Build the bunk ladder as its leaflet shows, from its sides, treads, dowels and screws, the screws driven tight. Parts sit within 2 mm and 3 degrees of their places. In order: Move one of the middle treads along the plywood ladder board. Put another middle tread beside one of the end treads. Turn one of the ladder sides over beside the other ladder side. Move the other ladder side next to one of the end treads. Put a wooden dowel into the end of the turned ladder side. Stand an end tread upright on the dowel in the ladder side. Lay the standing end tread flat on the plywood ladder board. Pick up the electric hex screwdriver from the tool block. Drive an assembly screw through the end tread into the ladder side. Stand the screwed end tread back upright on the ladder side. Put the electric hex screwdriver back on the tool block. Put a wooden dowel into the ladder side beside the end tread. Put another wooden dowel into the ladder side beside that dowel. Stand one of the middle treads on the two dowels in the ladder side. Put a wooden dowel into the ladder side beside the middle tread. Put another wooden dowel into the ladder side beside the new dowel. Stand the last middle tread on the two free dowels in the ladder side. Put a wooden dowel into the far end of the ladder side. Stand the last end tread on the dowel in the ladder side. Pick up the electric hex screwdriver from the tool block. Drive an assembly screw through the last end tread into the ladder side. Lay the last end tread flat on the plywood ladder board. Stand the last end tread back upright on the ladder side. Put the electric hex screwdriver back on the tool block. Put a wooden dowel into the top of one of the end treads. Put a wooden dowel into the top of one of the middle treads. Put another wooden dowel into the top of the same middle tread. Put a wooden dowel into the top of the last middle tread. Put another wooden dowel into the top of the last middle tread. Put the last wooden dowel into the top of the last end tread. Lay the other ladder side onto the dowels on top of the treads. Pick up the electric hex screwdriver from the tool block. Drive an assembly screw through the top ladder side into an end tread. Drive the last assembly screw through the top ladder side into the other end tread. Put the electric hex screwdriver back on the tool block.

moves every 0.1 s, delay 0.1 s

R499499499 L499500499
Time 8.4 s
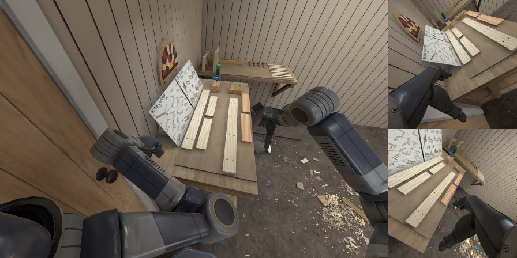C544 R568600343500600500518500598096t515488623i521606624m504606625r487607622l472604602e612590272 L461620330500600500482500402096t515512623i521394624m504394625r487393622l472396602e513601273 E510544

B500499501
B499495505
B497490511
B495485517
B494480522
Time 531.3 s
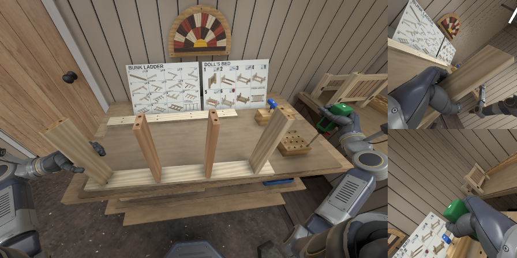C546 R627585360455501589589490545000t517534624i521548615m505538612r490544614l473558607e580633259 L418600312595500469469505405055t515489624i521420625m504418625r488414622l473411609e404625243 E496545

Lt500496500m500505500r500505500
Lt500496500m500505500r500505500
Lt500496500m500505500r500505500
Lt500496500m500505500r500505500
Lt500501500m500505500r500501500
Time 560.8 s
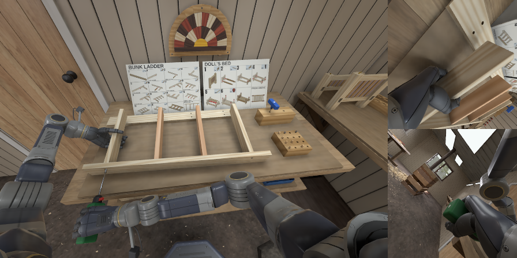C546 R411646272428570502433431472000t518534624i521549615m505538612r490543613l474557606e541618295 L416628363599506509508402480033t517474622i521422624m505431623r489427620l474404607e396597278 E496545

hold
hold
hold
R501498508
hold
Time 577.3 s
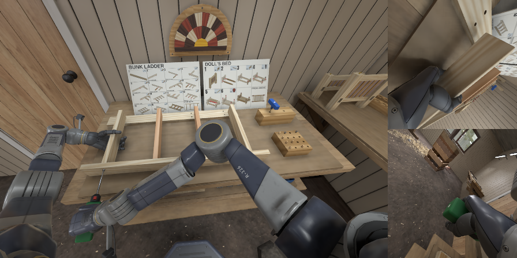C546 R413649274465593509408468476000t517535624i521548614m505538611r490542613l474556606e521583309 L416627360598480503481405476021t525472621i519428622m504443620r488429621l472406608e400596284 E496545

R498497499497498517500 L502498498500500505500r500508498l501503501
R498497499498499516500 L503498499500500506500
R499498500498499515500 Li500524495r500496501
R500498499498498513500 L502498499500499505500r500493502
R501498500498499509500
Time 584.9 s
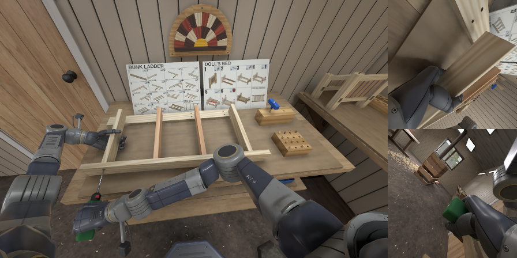C546 R411647275446584503419448473000t518535624i521548614m505538611r490541612l475555606e531598307 L417625359598480502481405474022t527471621i521428622m504442620r488429622l473412609e400597283 E496545

hold
R501499514 Lr500498500
hold
R500499514
R500499514 Lr500504499
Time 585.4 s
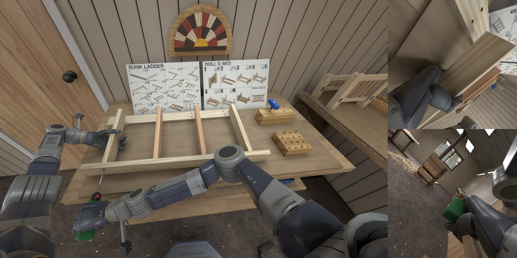C546 R411647275445583502419447473000t518535624i521548614m505538611r490541612l475555606e531599307 L417625359598480502481405474022t527471621i521428622m504442620r488430621l473412609e400597283 E496545

Lr500507499
Lr500505499
Lr500495501
hold
hold
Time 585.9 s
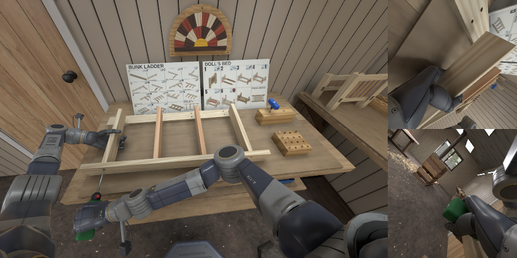C546 R411647275445584502419448473000t518535624i521548614m505538611r490541612l475555606e531599307 L417625359598480502481405474022t527471621i521428622m504442620r488430621l473412609e400597283 E496545

Lr500504499
Lr500507498
L501501494497498502500
Lr500498501l499503501
Lr500494502
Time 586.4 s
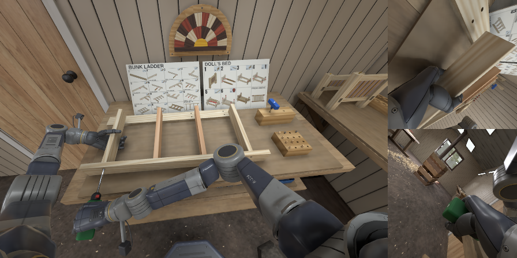C546 R411647275445584503419448473000t518534624i521548614m505538611r490541612l475555606e531598307 L417625359598480502481405475022t527471621i521428622m504442620r488434620l473412609e400597283 E496545

R500499513495500501500
R501499513495500500500 Lr500499500
R501499514495500499500 Lr500504499
R501499514495500498500 Lr500506499
R501499514496501498500 Lr500503500
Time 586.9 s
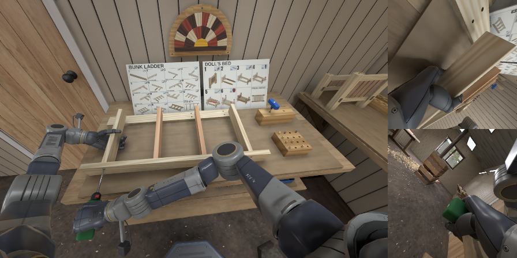C546 R411647275448586503417451473000t518535624i521548614m505538611r490541612l476555605e529594308 L417625359598480502481405475022t527471621i521428622m504442620r488431621l473411609e400597283 E496545

R502500514496501497500 Lr500496501
R502500514496500497500
R501499515496500498500
R501499515496501499500 Lr500501500
Lr500505499
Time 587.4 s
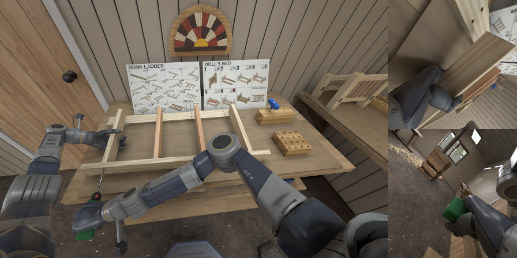C546 R412648275455589504413457474000t519535624i521548614m505538611r490541612l476555605e525586310 L417625359598480502481405474022t527471621i521428622m504442620r488429622l473411609e400597283 E496545

R500498515
Lr500498500
hold
R501498515
Rm500498497r500496497 L500501494r500502499
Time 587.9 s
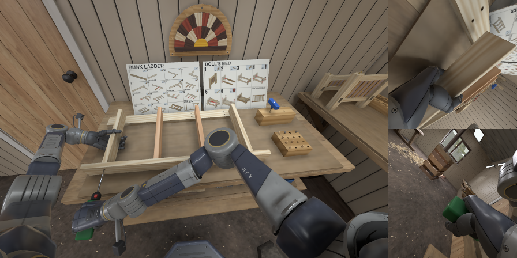C546 R412648276457590504412459474000t519535624i521548614m505537611r490540611l476553605e524584310 L417625359598480502481405474022t527471621i521428622m504442620r488429621l473411609e400597283 E496545

Rm499497495 Lr500506499
Rm499496494r499496496
Rm499497494r499494495 Lr500500501
Rr499493494 Lr500495501
hold
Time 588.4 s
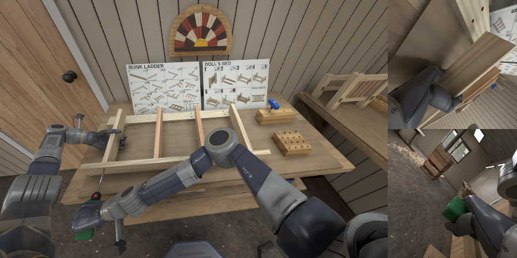C546 R412648276457590504413459473000t519535624i521548614m504535606r490538609l476553605e524584310 L417625359598480502481405475022t527471621i521428622m504442620r488433621l473411609e400597283 E496545

hold
Lr500503499
Lr500506499
R501499514496502502500
R501499511497501500500 L500500495498499502500r500497501
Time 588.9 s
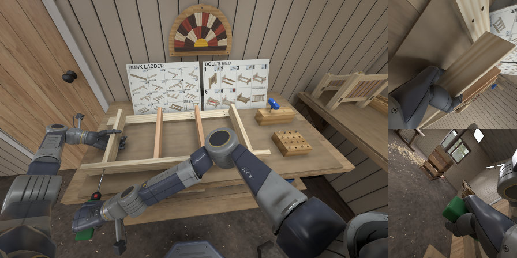C546 R412648275456590504413459473000t519535624i521548614m504535605r490537608l476553605e524584310 L417625359598480502481405475022t527471621i521428622m504442620r488433621l473411609e400597283 E496545

R501499508497501499500
R502499505498501497500 L500499496499499501500
R502499502499501496500 L500499497
R502499500499501496500 L500498498r500502499
R503500496500500496500 L500498499500499502500
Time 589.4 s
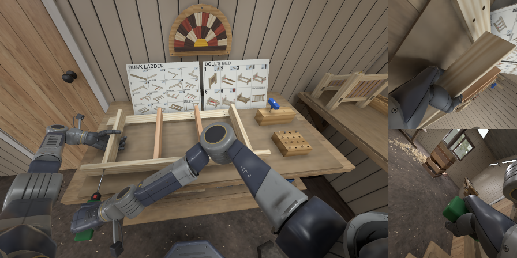C546 R413648275462592506410465474000t519535624i521548614m504535605r490537608l476553605e519576309 L417626359598479501480405475022t526472621i520428622m504442620r488429622l472411609e400596284 E496545

R503500492500500497500e491488497
R503500486e494498497 Lr500502500l502504501
R503500482e497507497
R503500480e498509497 Lr500500501
R503500482e497507497 Lr500496501
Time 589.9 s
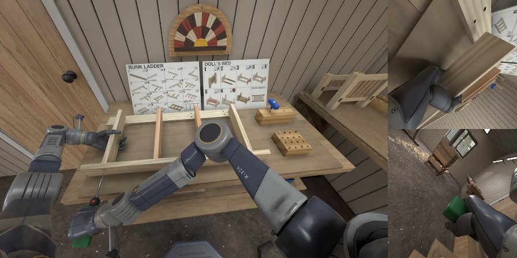C546 R414650268466594506409468474000t519535624i521548614m504535605r490537608l476553605e517577308 L416626359598478502480405476022t525472621i520428622m504442620r488432621l472411609e400596284 E496545

R502500488e498504498
R502499494e499502499
Re498500499 Lr500503499
Lr500506498
hold
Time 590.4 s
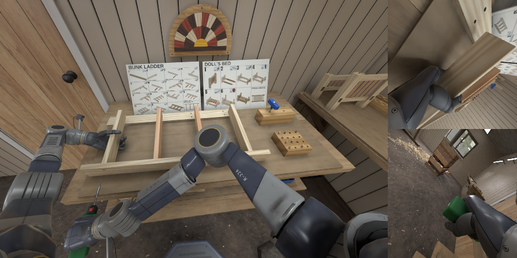C546 R414650265466594506409468474000t519535624i521548614m504535605r490537608l476553605e516579307 L416626359598478502480405476022t525472621i520428622m504442620r488430621l472411609e400596284 E496545

Lr500499500
R503496500501500500500 Lt499455476r500494502
R506491503502501500500
R512481508505503500500e507483507 Lr500502500
R518470514507504500500e511472510 Lr500506498
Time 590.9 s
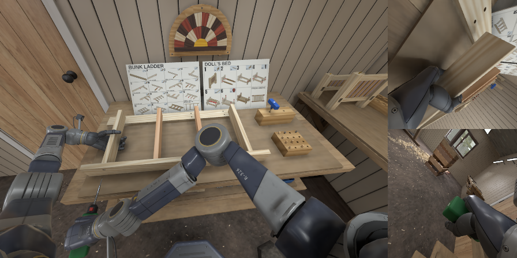C546 R416646268466593510408469475000t519535624i521548614m504535605r490537608l476553605e518576309 L416626359598478502480405476022t525472621i520428622m504442620r488428622l472411609e400596284 E496545

R523463517508505499500e514463511
R525459519509506499500e516458509 Lr500497500
R525457520509506499500
R522455520507506499500
R519454519505507499500e520453501 Lr500506499
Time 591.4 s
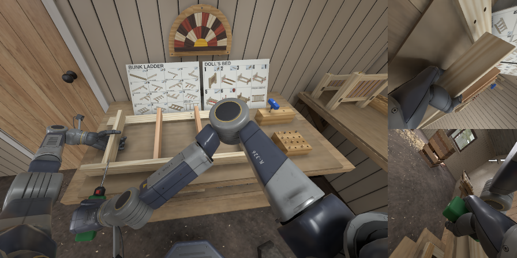C546 R427627278468591525406472479000t519535624i521548614m504535605r490537608l476553605e528555314 L416626359598478502480405476022t525472621i520428622m504442620r488429621l472411609e400596284 E496545

R517453519503508499500e519452496
R514451519501508500500e522455494
R511450519499509501500e524469496 L501496498502500502500r500494501
R509449518497510501500e524488501 L501493497504500502500
R508450518495510501500e523502505 L502489495508500503500
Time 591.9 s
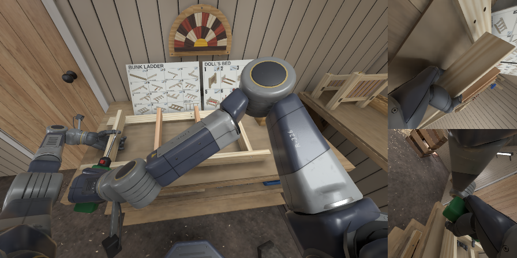C546 R435599290472591531404472496000t519535624i521548614m504535605r490537608l476553605e541538313 L416625359598478502480406474022t525472621i520428622m504442620r488429621l472411609e400597283 E496545

R506450519494510502500e519509506 L503485492512500503500t500455476r500506499e490512479
R505450518493511503500e514510505 L503481489515501503500
R505450519492512503500e509507503 L505479487517501503500
R506450520491512503500e506505502 L506478486518500503500r500495501l502504501
R507450520491513504500e503504502 L506479485518500503500
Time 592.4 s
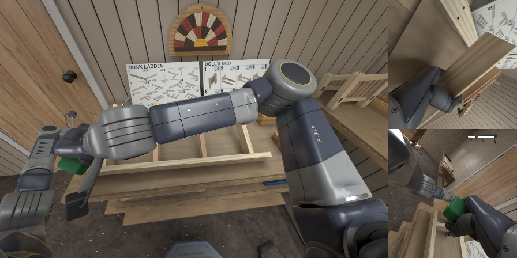C546 R437575300473593524407469518000t519535624i521548614m504535605r490537608l476553605e548541315 L417617354598481497482413453022t526471621i520428622m504442620r488434620l472411609e396605270 E496545

R509451521491514505500 L507481485518501504500
R510452521491514505500e500499500 L508482484517501503500r500503499
R512453522491514505500e499497499 L508483482517501503500r500508498
R515455522492515506500e500497499 L507485481517501503500
R518456523493515507500e501499500 L506486481518500503500r500498501
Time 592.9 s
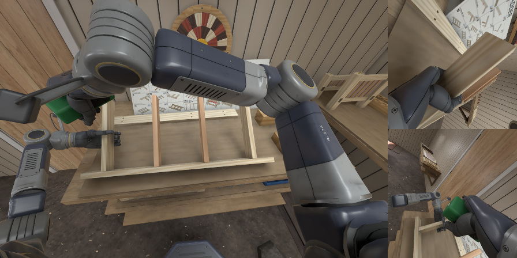C546 R442550312469594514418466546000t519535624i521548614m504535605r490537608l476553605e549540315 L420609346599486490483432429022t526472621i520428622m504442620r488434620l472411609e398614260 E496545

R521458523494515507500e501500500 L506488480517500503500r500493502
R525460524495515508500e502500500 L507489478517501503500
R528462524496516508500 L507491478518501503500
R532464524497516509500e510496499 L507492477518501503500r500506499
R535466522498515509500e510500500 L506494476517501503500r501508498
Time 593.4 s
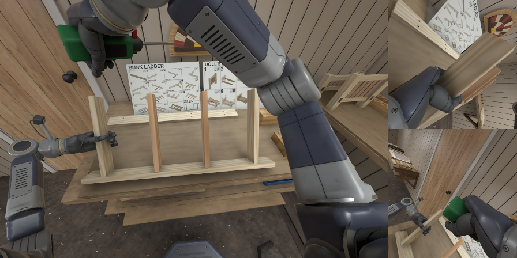C546 R453528326459590515441462571000t519535624i521548614m504535605r490537608l476553605e553540315 L421604335599493487485457411022t527472621i519428622m504442620r487428622l472412609e402621251 E496545

R537470522498515510500 L506495475517500503500r500505499
R539473522499515510500 L506497477516500502500r500495501
R542476520500515510500 L505499479515501502500
R545479519501514511500 L505500482513501502500
R546482518502514511500 L505501484511501502500r500502499
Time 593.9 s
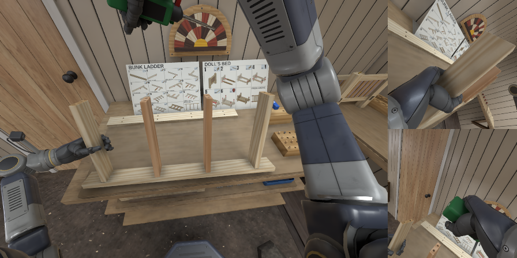C546 R473513339447581526472455585000t519535624i521548614m504535605r490537608l476553605e564540315 L422602323599500485485483402021t527472621i520429622m504442620r488429622l472412609e409628245 E496545

R547486517502514511500e531507496 L505502486510500502500r500506498
R548489515503513512500e532510495 L504503486510500501500
R550492514504513512500e531516495 L504503486510501501500r500501500
R550495513504513511500e528519495 L504504487509501502500r500495501l501503501
R549498512504513511500e527519493 L504504488509501502500
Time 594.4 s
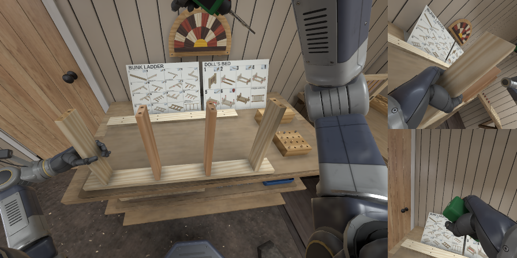C546 R498507349439566544505447585000t519535624i521548614m504535605r490537608l476553605e581548313 L423602315599505486485502401021t527472621i520429622m504443620r488433620l473412609e414631241 E496545

R549501510504513512500e527523492 L504504489508501501500i501522495r500498501
R549504508504512512500e526527491 L504503492505500500500t499455475r500507499l501504501
R550508506504512512500e526532489 L503503496502500500500
R549511505504512512500e523534487 L503502498501501501500i500521496r500499500e502502500
R548511504505512512500e520535486 Lr500493501e499500499
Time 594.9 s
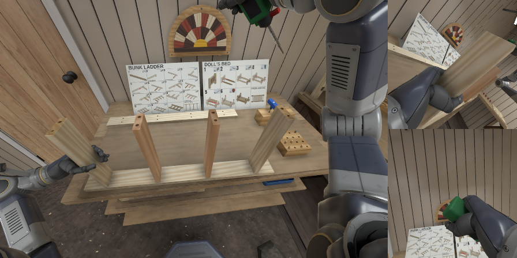C546 R524509355438547563537446576000t519535624i521548614m504535605r490537608l476553605e595564307 L423603311599507486485512402021t527472620i521429622m504443620r488435620l473412609e417632240 E496545

R547513502505512512500e516536485
R548518501504512512500e514541483 Lt498455476r500499500
R547523499505512512500e511545479 Lr500508498
R546526498505512512500e507547476
R544527497504512512500e502548475 Lr500503500
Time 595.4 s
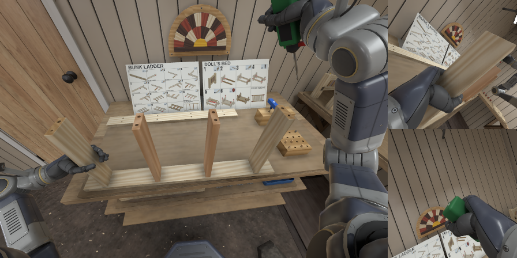C546 R550518357446526580564452559000t519535624i521548614m504535605r490537608l476553605e602588296 L423603311599508486485512402021t527472621i521429622m504443620r488432620l473412609e417632239 E496545

R544527497504512512500e496547474 Lr500493502
R543529496504512511500e492547472
R540532495504512511500e487547470
R537535493503511511500 Lr500503499
R535537492503510510500 Lr500508498
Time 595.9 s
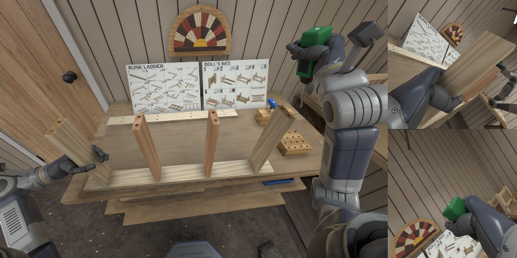C546 R573534356461508592585465539000t519535624i521548614m504535605r490537608l476553605e596615280 L423603311599508486485512402021t527472621i521429622m504443620r488428622l473412609e416632239 E496545

R534539491503511510500
R533540490502511510500 Lr500498500
R532538490502510510500 Lr500493501
R531536491502510510500
R527531493502509508500e472515473 Lr500502500
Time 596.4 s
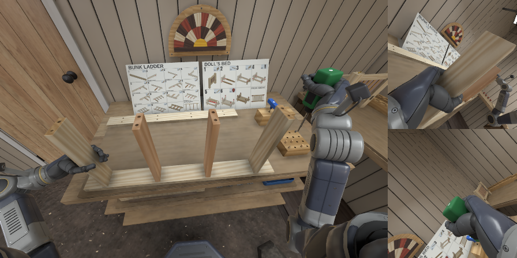C546 R592555352479497598596481520000t519535624i521548614m504535605r490537608l476553605e576634260 L423603311599507486485512402021t527472621i521429622m504443620r488429621l473412609e416632240 E496545

R519522495502506505500e482508482 Lr500507498
R510512497501503503500e491504492
R505504498499502502500e498501499 Lr500499500
Re501499501 Lr500494502
hold
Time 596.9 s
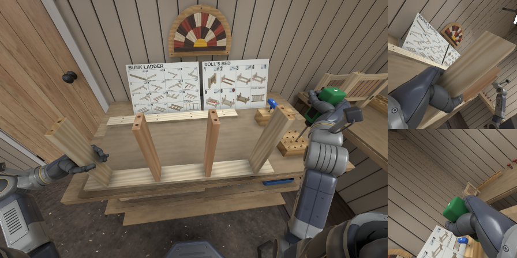C546 R600564350488493599599488511000t519535624i521548614m504535605r490537608l476553605e571637255 L423604311599507486485512402021t527472621i521429622m504443620r488431621l473412609e417632240 E496545

Lr500501500
Lr500506499
hold
L501499499500500500500r500498500
Lr500494501
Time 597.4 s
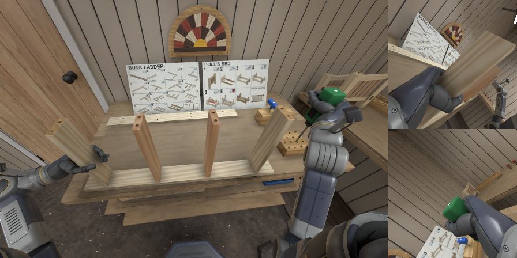C546 R600564350488494599599488511000t519535624i521548614m504535605r490537608l476553605e571637255 L423604311599507486485512402021t527472621i521429622m504443620r488434621l473412609e417632240 E496545

hold
Lr500502500
L501499498500500500500r500508498
hold
L501499499r500496501
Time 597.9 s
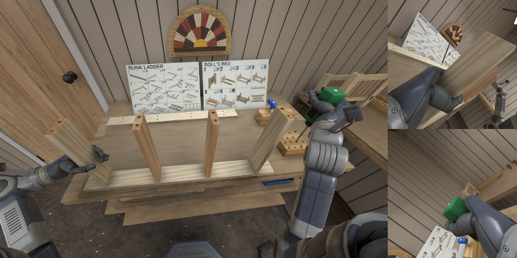C546 R600564350488494599599488511000t519535624i521548614m504535605r490537608l476553605e571636255 L423603311599506486485511402021t526472621i520429622m504443620r488433620l473411609e417632239 E496545

hold
Lt499464484i500517497r500495501l500503501
L502501498501500501500t499487496i500506499m500501500r500503499l500501500
L503503499t500501500i500499500m500499500r500505498l500499500
L502503499501500501500t500501500i500498500m500498500r500503499l500498499
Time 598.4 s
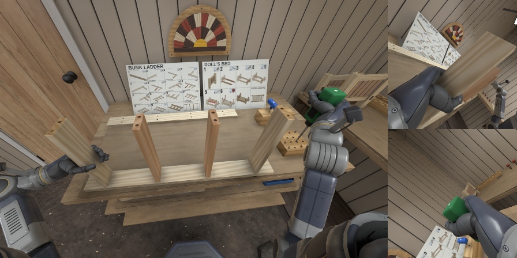C546 R600564350488494599599488511000t519535624i521548614m504535605r490537608l476553605e571637255 L423604311599507486485511402024t527474621i520428622m504443620r488431621l473411609e417632239 E496545

L502502498t499501500i500497500m500496500r500499500l500496499
Lt499502500i500497501m500495501r500496500l500497499
Lt493513503i500486503m500479504r500484501l500493497
R500499498 Lt489527503i500474503m500474505r500480502l500487493
Lt489532501i501467497m500469504r500476501l500487493
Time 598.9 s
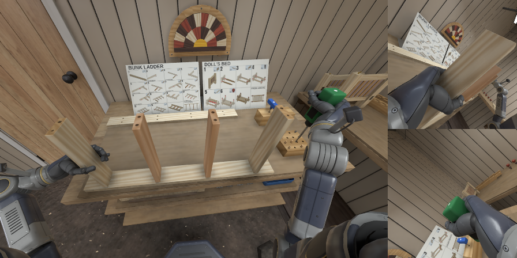C546 R600564350488494599599488511000t519535624i521548614m504535605r490537608l476553605e571637254 L423604311599508486485512402046t524483623i520416624m504429623r488423621l473404606e417632239 E496545

Lt493520500i501476495m500476501r500482500l499493496
Lt497508500r500486499
Li500498499m500493499
Li500504502
Li500506503r500499500l500501501
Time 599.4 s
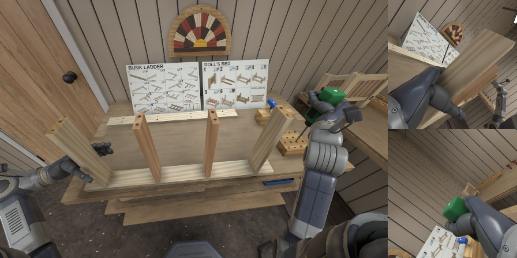C546 R599564350488494599599488511000t519535624i521548614m504535605r490537608l476553605e570637255 L423604311599508486485512402096t515508624i521387621m504400625r488398621l472395602e417633240 E496545

Li500506503l500502501
Li500505502l500504502
Li500505502l500503502
Ll500502502
L500499499
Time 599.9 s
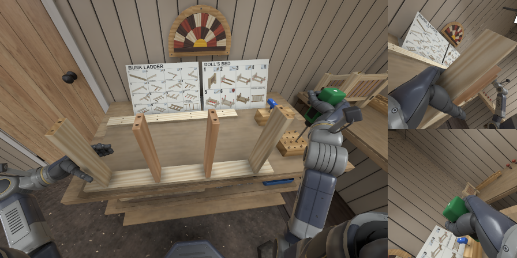C546 R599564350488494599599488511000t519535624i521548614m504535605r490537608l476553605e570637255 L423604311599508486485512402096t515508624i521394624m504399625r488398621l472398604e417632239 E496545

hold
hold
Ll500499500
hold
L499499499
Li499500500
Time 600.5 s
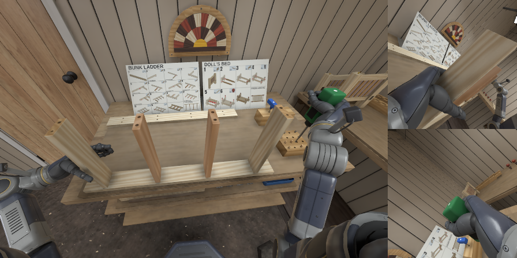C546 R599564350488494599599488511000t519535624i521548614m504535605r490537608l476553605e570637255 L423604311599508486485512402096t515508624i521396625m504399625r488398621l472399604e417632240 E496545

hold
Li500499499
L500499499
hold
L497499499i500496499
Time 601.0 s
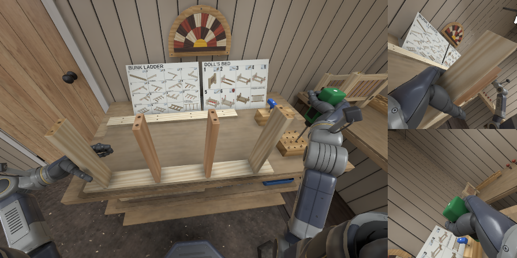C546 R599564350488494599599488511000t519535624i521548614m504535605r490537608l476553605e570637255 L423604311599508486485512402095t515508624i521398625m504399625r488398621l472400605e416632240 E496545

L492498500
L483498501
L475497503i500499500
L471497504i500503501
L470497504501500501500
